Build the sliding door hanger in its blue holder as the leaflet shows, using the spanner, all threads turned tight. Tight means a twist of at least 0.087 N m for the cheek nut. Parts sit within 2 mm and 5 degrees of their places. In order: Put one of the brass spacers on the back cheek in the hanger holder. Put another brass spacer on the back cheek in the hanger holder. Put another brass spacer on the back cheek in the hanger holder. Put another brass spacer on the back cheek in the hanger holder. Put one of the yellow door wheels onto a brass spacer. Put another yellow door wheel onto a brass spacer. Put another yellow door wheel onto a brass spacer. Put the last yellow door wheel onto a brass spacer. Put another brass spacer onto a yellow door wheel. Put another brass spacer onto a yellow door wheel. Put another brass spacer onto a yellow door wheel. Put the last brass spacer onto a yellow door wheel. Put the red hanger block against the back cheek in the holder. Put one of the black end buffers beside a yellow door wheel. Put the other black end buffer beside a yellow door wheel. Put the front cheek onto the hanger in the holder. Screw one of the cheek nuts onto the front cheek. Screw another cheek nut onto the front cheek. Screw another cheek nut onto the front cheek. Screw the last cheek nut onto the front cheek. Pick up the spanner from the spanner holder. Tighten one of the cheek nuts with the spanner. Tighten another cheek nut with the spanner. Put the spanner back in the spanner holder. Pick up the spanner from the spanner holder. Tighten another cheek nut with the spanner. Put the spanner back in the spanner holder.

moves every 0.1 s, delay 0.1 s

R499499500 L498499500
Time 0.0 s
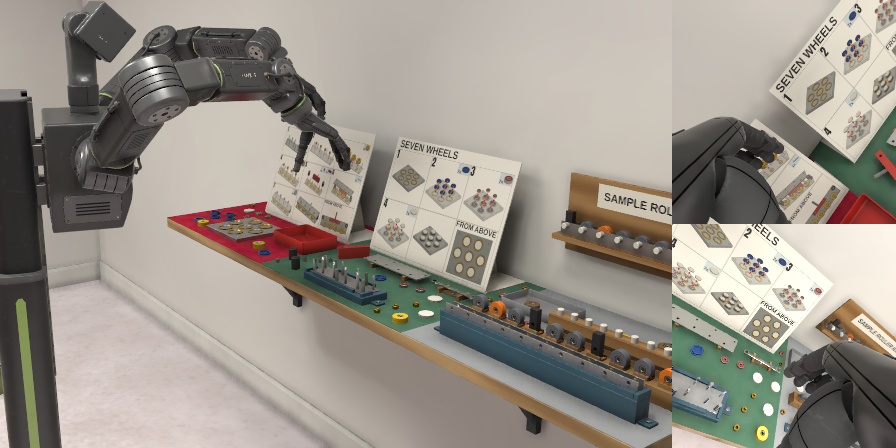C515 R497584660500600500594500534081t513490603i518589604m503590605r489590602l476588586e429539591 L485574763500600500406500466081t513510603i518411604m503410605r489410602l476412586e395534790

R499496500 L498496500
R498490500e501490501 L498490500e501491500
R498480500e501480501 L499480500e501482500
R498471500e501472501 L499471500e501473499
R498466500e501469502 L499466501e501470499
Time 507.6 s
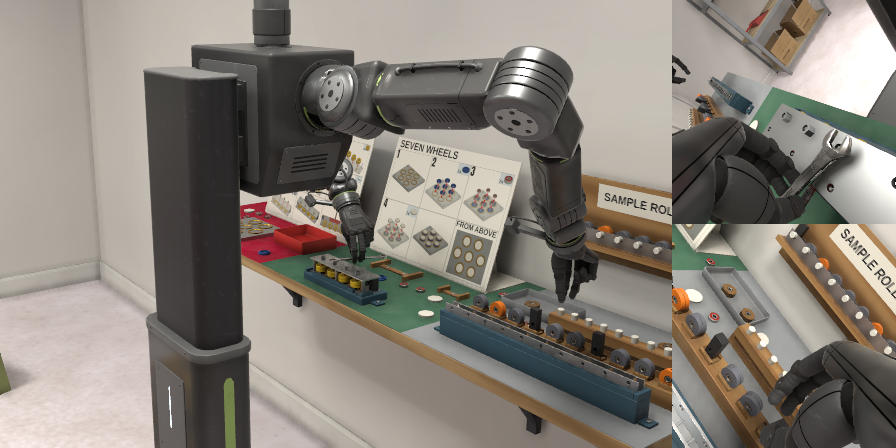C515 R604623582500600500560500580016t512525604i520554605m505554606r492533555l482533550e565531512 L517645698513599500470504595006t512470604i520451604m505451605r492465547l483468545e435590709

L501499492500519500500e519492511
L500499494499514500500e514493508
hold
hold
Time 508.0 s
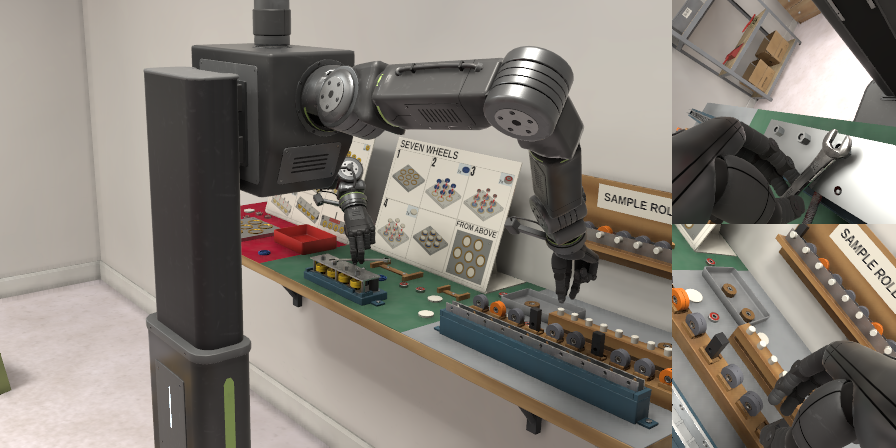C515 R604623582500600500560500580016t512525604i520554605m505554606r492533555l482533550e565531512 L518645696513599497489504599006t512470604i520451604m505451605r492465547l483468545e440588712

hold
hold
hold
L500500498500503500500
L500500497500506500500e507497503
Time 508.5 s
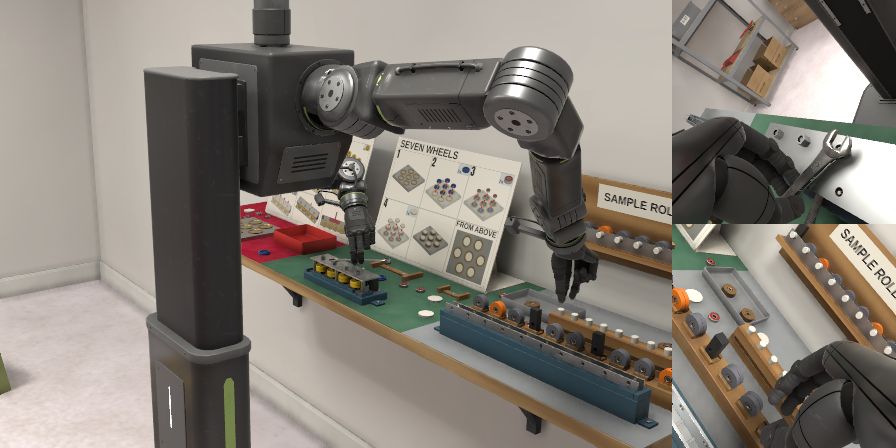C515 R604623582500600500560500580016t512525604i520554605m505554606r492533555l482533550e565531512 L518645695512599496491505599006t512470604i520451604m505451605r492465547l483468545e441587713

L500499494500511500500e511494506
L499499493500514500500e513491508
L499499493500514499500e513491508
L499499495500511499500e511493506
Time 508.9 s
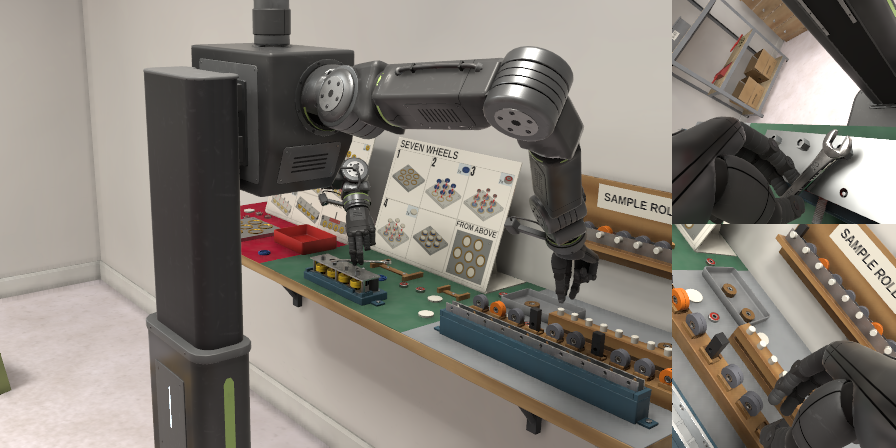C515 R604623582500600500560500580016t512525604i520554605m505554606r492533555l482533550e565531512 L518645694512599495502505600006t512470604i520451604m505451605r492465547l483468545e444586714

L499499497500507500500e507495504
hold
L498500499
hold
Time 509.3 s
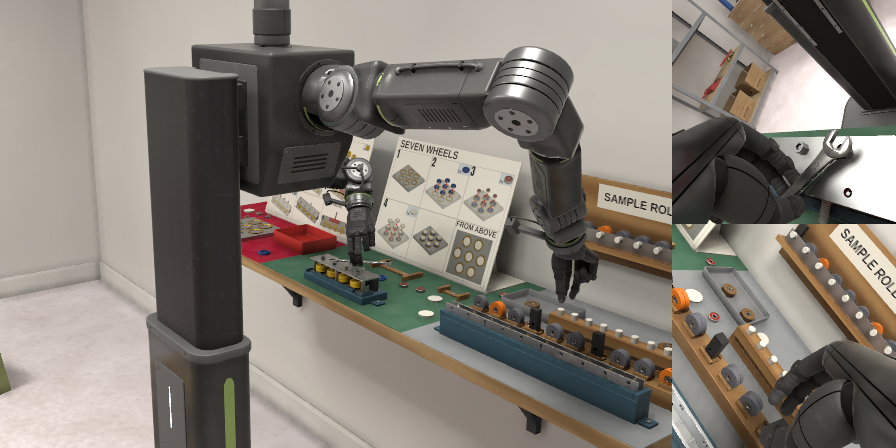C515 R604623582500600500560500580016t512525604i520554605m505554606r492533555l482533550e565531512 L518645693512599494510505599006t512470604i520451604m505451605r492465547l483468545e447584716

hold
hold
hold
L499499502500497500500
L500499503500494500500e497495503
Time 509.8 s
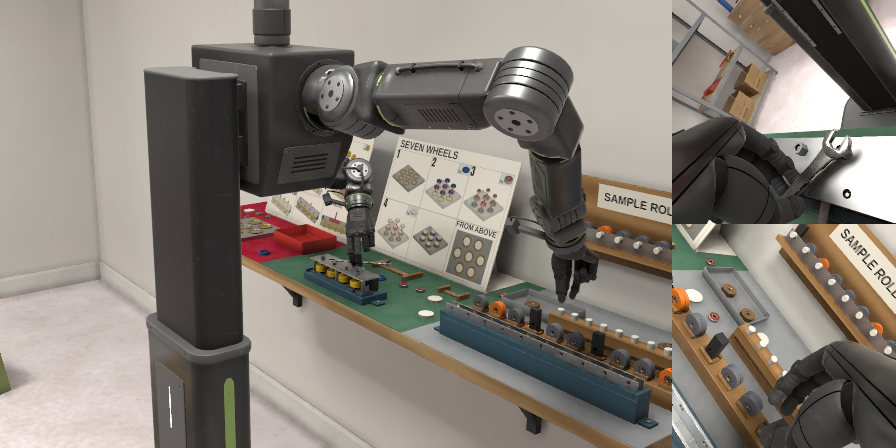C515 R604623582500600500560500580016t512525604i520554605m505554606r492533555l482533550e565531512 L518645692512599494510505599006t512470604i520451604m505451605r492465547l483468545e447584716

L501499503500493499500
L502499502e501493505
L504499502e505494504
L506499502e509494504
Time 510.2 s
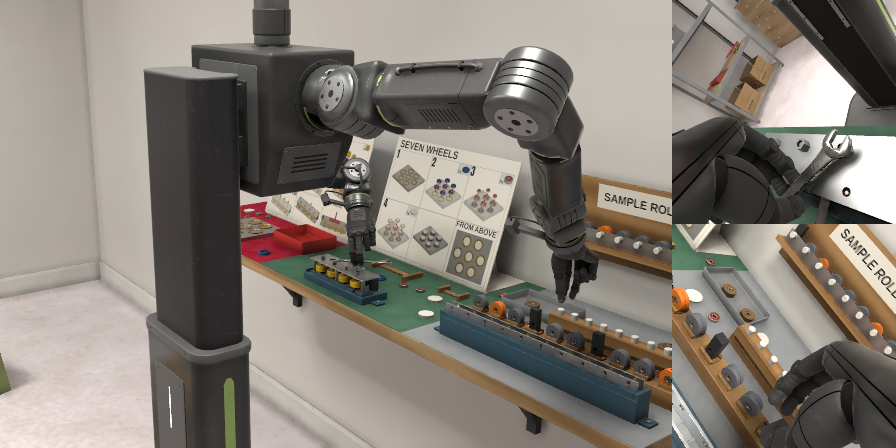C515 R604623582500600500560500580016t512525604i520554605m505554606r492533555l482533550e565531512 L518645693512599495504505600006t512470604i520451604m505451605r492465547l483468545e446583717

L509499502500500500500e512495504
L510497503e513495504
L507494502e510493505
L503489502501498500500e504490506
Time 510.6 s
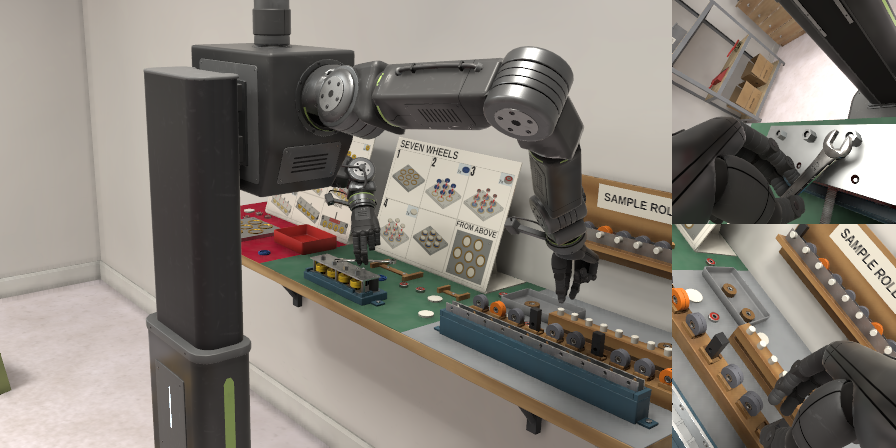C515 R604624582500600500560500580016t512525604i520554605m505554606r492533555l482533550e565531512 L521644694512599495504505600006t512470604i520451604m505451605r492465547l483468545e449581718

L498484505501492501500e494485508
L493480509501485502500e484482509
L489478515500474504500e473479509
L485481520500464505500e464481505
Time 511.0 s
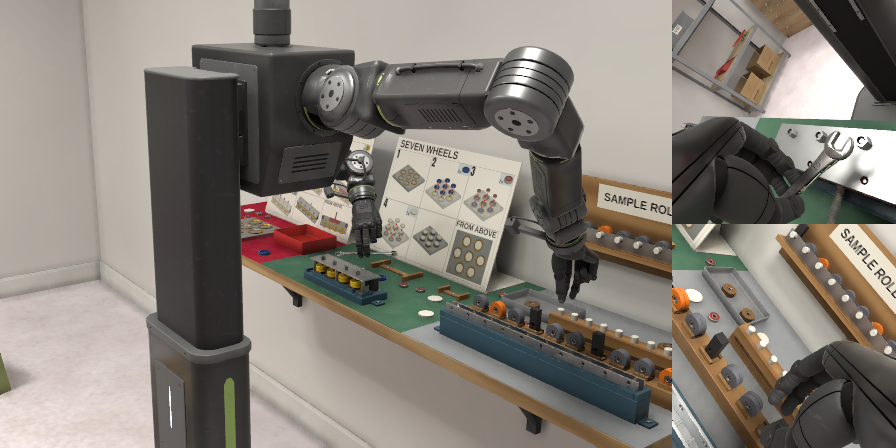C515 R604624582500600500560500580016t512525604i520554605m505554606r492533555l482533550e565531512 L521640696511599497495504600006t512470604i520451604m505451605r492465547l483468545e448577720

L483490524500455506500
L481500526499450507500
L482511525498449507500
L483518524498451506500
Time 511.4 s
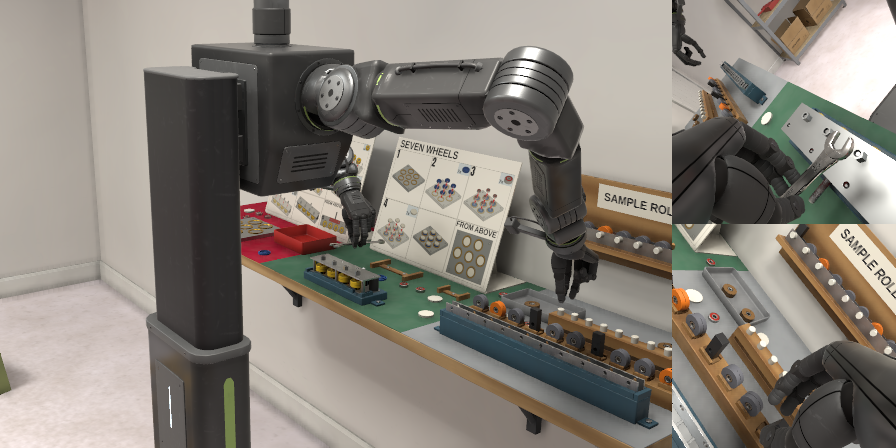C515 R603623582500600500560500580016t512525604i520554605m505554606r492533555l482533550e565531512 L516637703505600501451502587006t512470604i520451604m505451605r492465547l483468545e436571721

L486520520498458504500
L489518515499467502500
L493512509499479500500
hold
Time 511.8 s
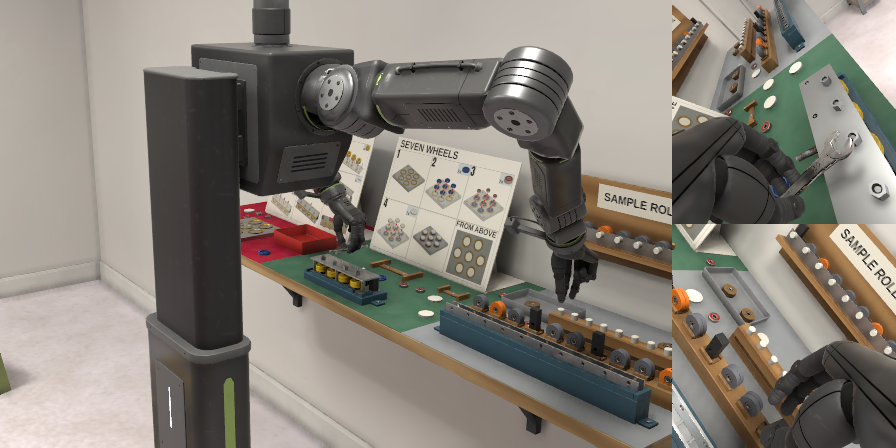C515 R603623582500600500560500580016t512525604i520554605m505554606r492533555l482533550e565531512 L512643709500600500419500558006t512470604i520451604m505451605r492465547l483468545e428568721

hold
hold
hold
hold
L496497500501496500500
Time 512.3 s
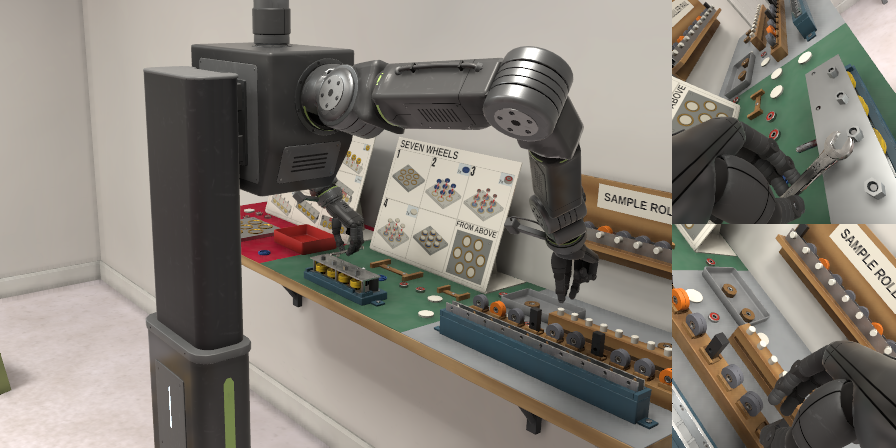C515 R604623582500600500560500580016t512525604i520554605m505554606r492533555l482533550e565531512 L512644710500600499415501553006t512470604i520451604m505451605r492465547l483468545e427568720

L493495501501491500500
L488491501501483500500
L485489501500478500500
L485490501500478500500
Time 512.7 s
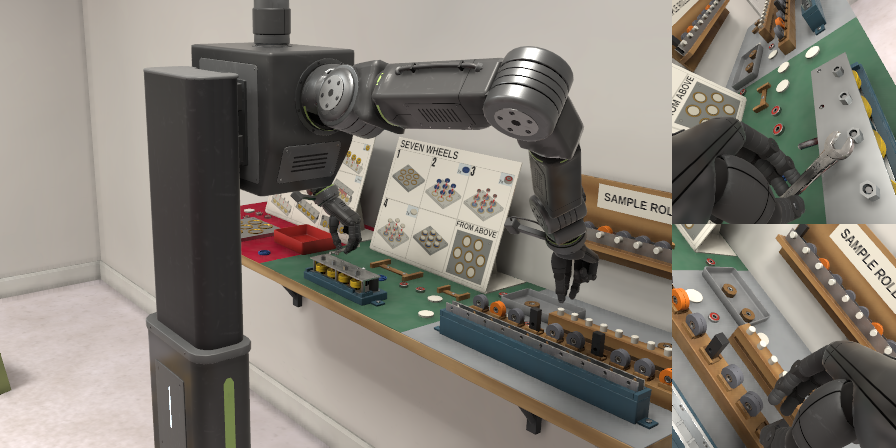C515 R604623582500600500560500580016t512525604i520554605m505554606r492533555l482533550e565531512 L510643711500600500410500544006t512470604i520451604m505451605r492465547l483468545e425566720

L487493500499481500500
L489496500499484500500
L493497498499486499500e486504492
L494498498500487499500e481520483
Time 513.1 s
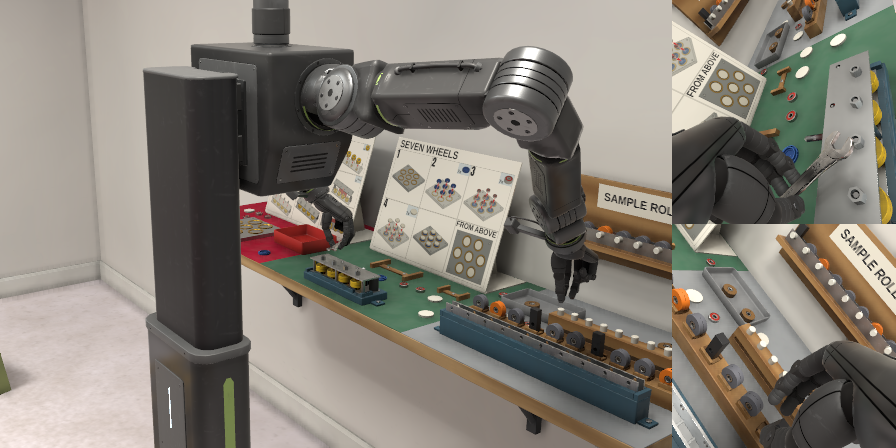C515 R603623582500600500560500580016t512525604i520554605m505554606r492533555l482533550e565531512 L506641711500600500403500524006t512470604i520451604m505451605r492465547l483468545e419561720

L494499497500487499500e474540469
L489501501500482500500e467561448
L481506504500475500500e466579422
L475510508501471501500e471579411
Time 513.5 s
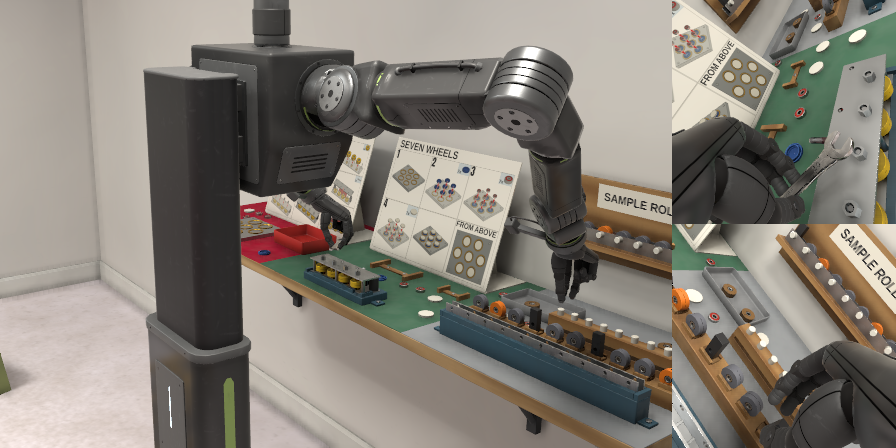C515 R604623582500600500560500580016t512525604i520554605m505554606r492533555l482533550e565531512 L506640709501600499401502510006t512470604i520451604m505451605r492465547l483468545e413570713

L474512508501472502500e482567415
L479511506501479502500e493546436
L487507503
L494504501501494501500
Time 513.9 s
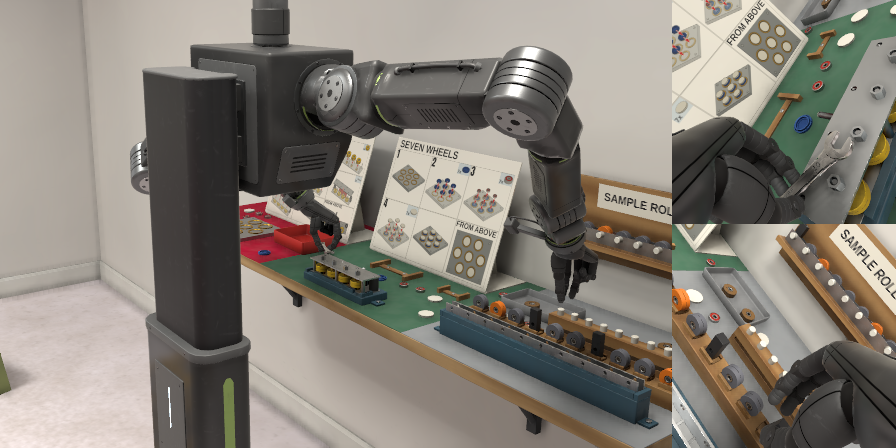C515 R603623582500600500560500580016t512525604i520554605m505554606r492533555l482533550e565531512 L499643712501600499401501484006t512470604i520451604m505451605r492465547l483468545e405591689

hold
hold
hold
L500499499501500500500
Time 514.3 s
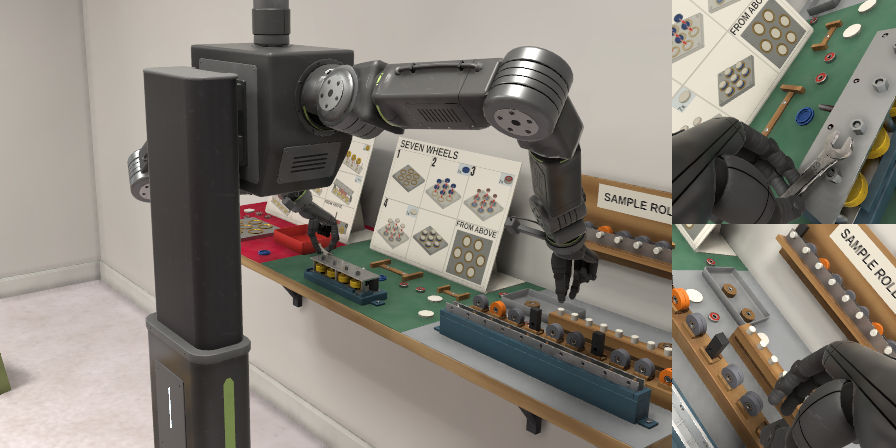C515 R603623582500600500560500580016t512525604i520554605m505554606r492533555l482533550e565531512 L498644712500600500402500480006t512470604i520451604m505451605r492465547l483468545e405594684

L500500498504499501500e502507491
L501500496508499501500e505514480
L502501495511498501500e507521468
L502501494513498501500e510523462
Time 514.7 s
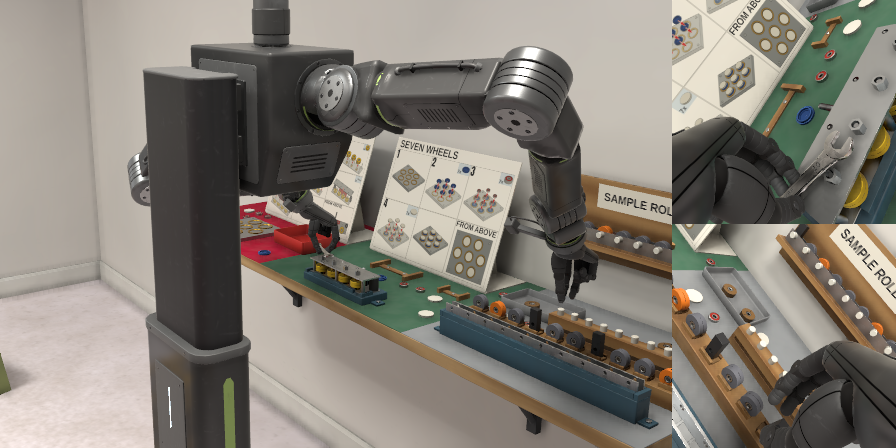C515 R603623582500600500560500580016t512525604i520554605m505554606r492533555l482533550e565531512 L498644712500600504402500480006t512470604i520451604m505451605r492465547l483468545e406596682

L501501495511498501500e510521465
L501501495509499501500e509517470
L501501495e509513477
L502500495e508510481
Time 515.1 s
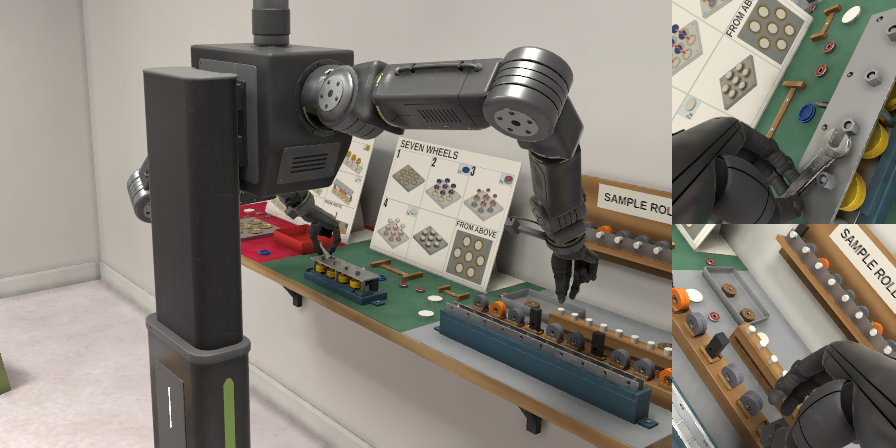C515 R603623581500600500560500580016t512525604i520554605m505554606r492533555l482533550e565531512 L499645710499599515402502478006t512470604i520451604m505451605r492465547l483468545e408602672

L502500494e508509483
L502500494e509509484
L502500494e509508484
L502500494e509508485
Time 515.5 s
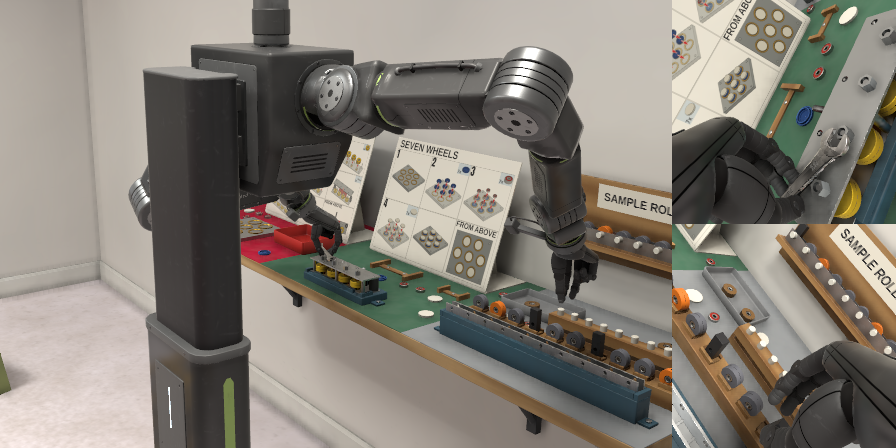C515 R603623582500600500560500580016t512525604i520554605m505554606r492533555l482533550e565531512 L500645709499599517402502478006t512470604i520451604m505451605r492465547l483468545e411605666

hold
hold
hold
hold
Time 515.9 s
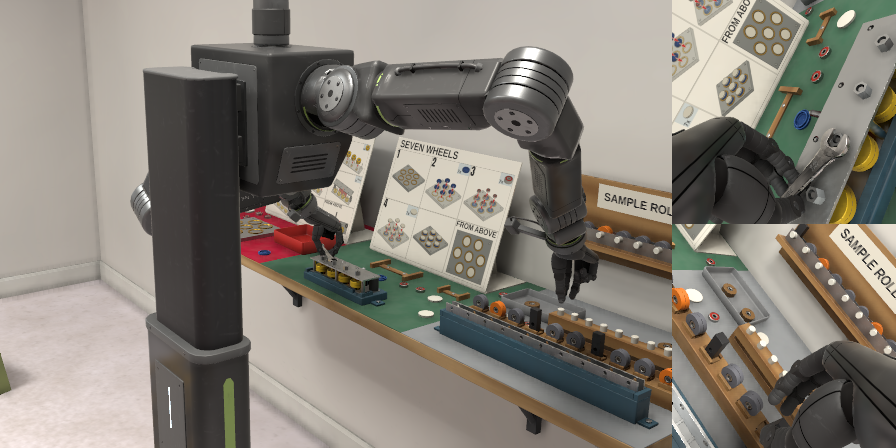C515 R603623582500600500560500580016t512525604i520554605m505554606r492533555l482533550e565531512 L500645707498599517402502478006t512470604i520451604m505451605r492465547l483468545e413607662

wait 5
L499499500e502502496
L499497501e504503493
L498495502e506504492
L498494503e506504493
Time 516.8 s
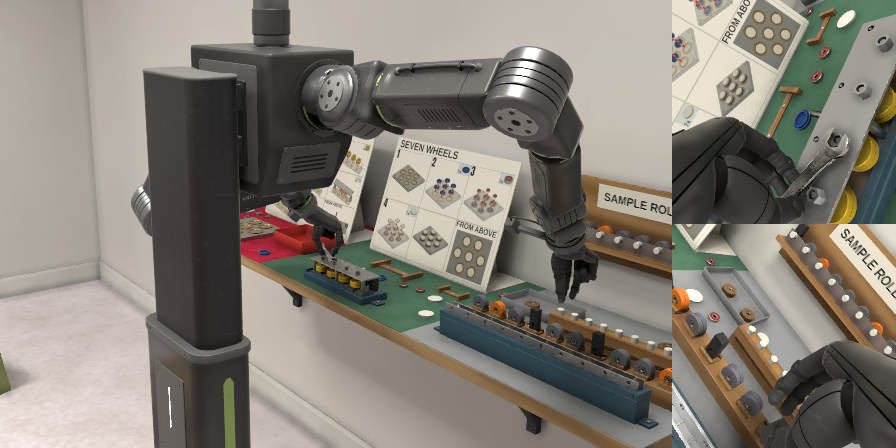C515 R603623582500600500560500580016t512525604i520554605m505554606r492533555l482533550e565531512 L500644708499599517402502478006t512470604i520451604m505451605r492465547l483468545e413608662

L500493503500506500500e506503501
L505491502499514500500e503500516
L511489501496526500500
L517488500493536501500
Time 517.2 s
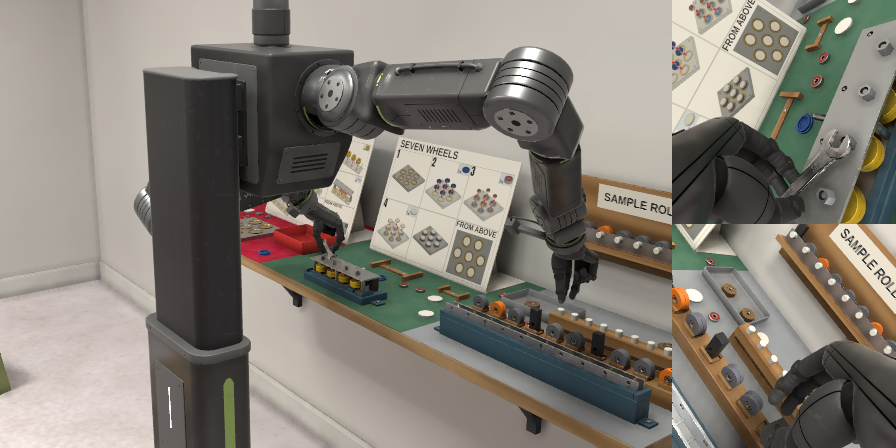C515 R603623581500600500560500580016t512525604i520554605m505554606r492533555l482533550e565531512 L501642708500599517401502486006t512470604i520451604m505451605r492465547l483468545e415609661

L523491500491546502500e508478581
L526495500490552503500e517469592
L526501501490553504500e528463592
L523507502491551505500e538464581
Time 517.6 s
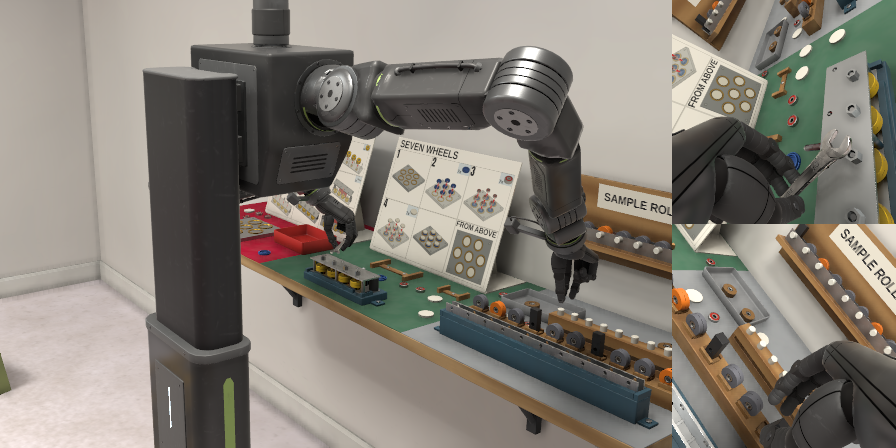C515 R603623582500600500560500580016t512525604i520554605m505554606r492533555l482533550e565531512 L509640707503600508405500532006t512470604i520451604m505451605r492465547l483468545e418604682

L519510502493543504500e539469563
L514510502496534502500e535476545
L508507502498522501500e524484527
Le514491514
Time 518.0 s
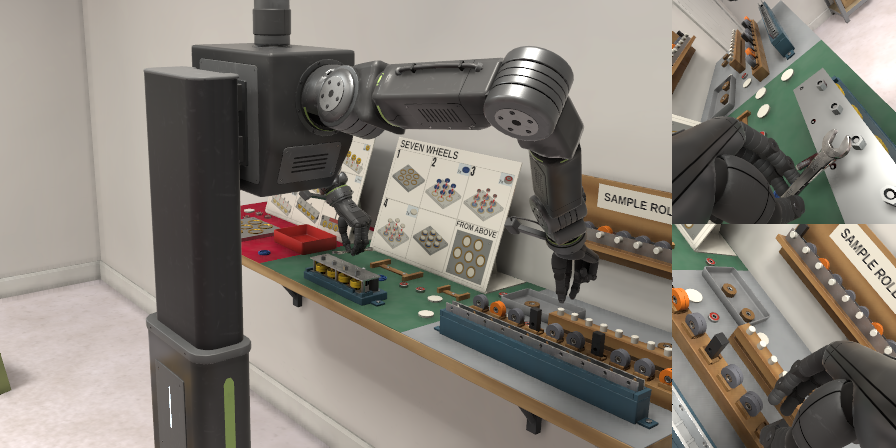C515 R604624582500600500560500580016t512525604i520554605m505554606r492533555l482533550e565531512 L515643707500600500429500570006t512470604i520451604m505451605r492465547l483468545e429594703

hold
L499500500500502500500
hold
hold
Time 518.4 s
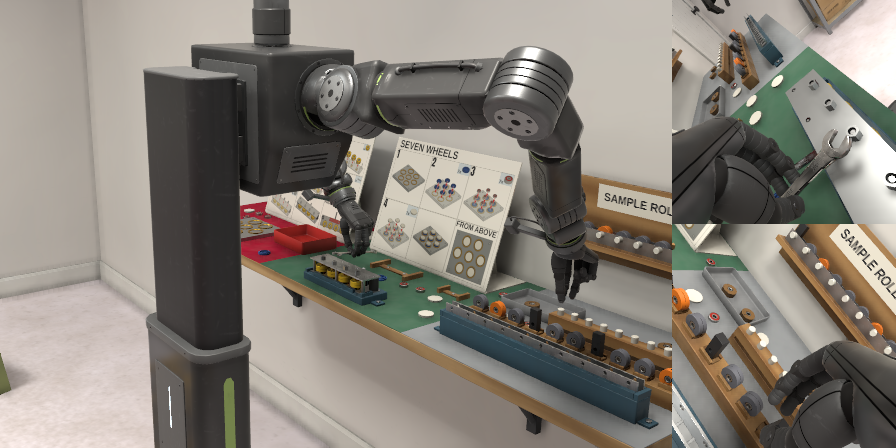C515 R603623582500600500560500580016t512525604i520554605m505554606r492533555l482533550e565531512 L516644707500600500434500575006t512470604i520451604m505451605r492465547l483468545e432592706

L499500499503500496500
L499501499506499493500
L498501499509499490500
L498502499510499489500
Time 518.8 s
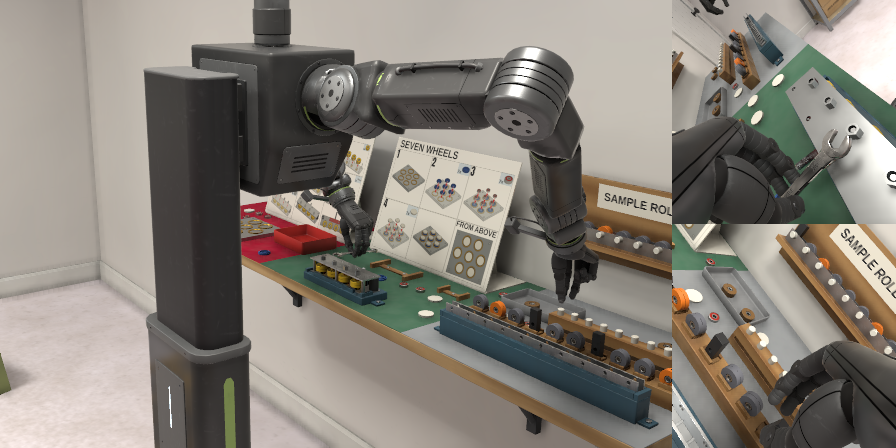C515 R604624582500600500560500580016t512525604i520554605m505554606r492533555l482533550e565531512 L516644707504600503434500575006t512470604i520451604m505451605r492465547l483468545e431592706

L498501499509499490500
L499501499508499491500
L499500498
L498501497
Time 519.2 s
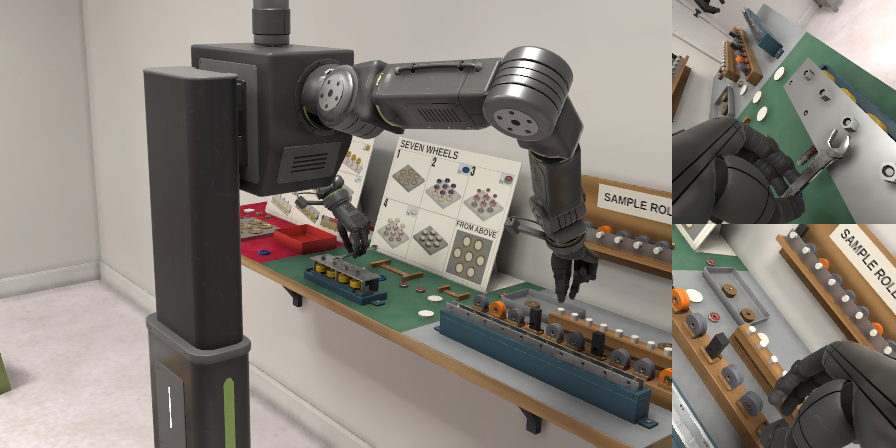C515 R603623582500600500560500580016t512525604i520554605m505554606r492533555l482533550e565531512 L516645707514598513433500574006t512470604i520451604m505451605r492465547l483468545e426592704

L497500496
L496500495
L495499494
L495499494
